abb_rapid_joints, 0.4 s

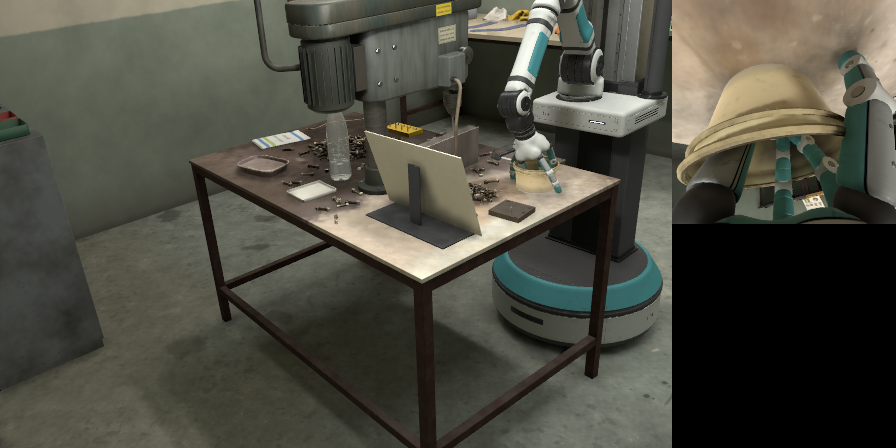R joints -12 31 109 15 61 -167, 464 142 29, -37 15 -92, -91 16 39, 6, tips 0 -11 146, 91 -28 144, 5 9 146, -8 8 146, -89 -29 145. Torso joints 514. Base. Camera 1956 1125 728, -54 -73 -42, -77 63 -9
MoveAbsJ [-11.9,31.0,108.7,14.5,60.7,-166.9], vmax, fine, tool0;
g_MoveTo 6.0;
Set_thumb [0.0,-11.1,145.9];
Set_index [90.6,-28.1,144.2];
Set_middle [4.9,9.2,146.3];
Set_ring [-7.7,8.4,146.3];
Set_little [-89.5,-29.2,144.7];
Set_torso [514.4];
Set_base [0.0,0.0,0.0];

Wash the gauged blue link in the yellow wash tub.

MoveAbsJ [-10.6,31.6,109.3,18.3,60.2,-163.2], vmax, fine, tool0;
g_MoveTo 0.0;
Set_thumb [-1.0,1.8,138.0];
Set_index [89.0,-28.5,144.9];
Set_middle [-0.9,-0.4,139.6];
Set_ring [0.2,-1.2,139.2];
Set_little [-89.0,-29.0,144.9];
Set_base [0.0,0.1,0.0];
